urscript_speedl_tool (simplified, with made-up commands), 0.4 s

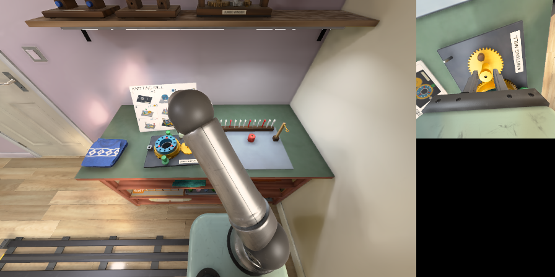R -120 641 516, 0 100 0, -15 0 -99, 34. Base. Head 0 50. Camera 723, 0 77 64, 100 0 0

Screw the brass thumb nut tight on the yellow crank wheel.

speedl(in_tool([-0.002, 0.000, -0.001, 0.00, 0.00, -1.89]), a=5)
rq_move(177)
set_base([0.000, 0.000, 0.000])
set_head([0.00, 0.00])
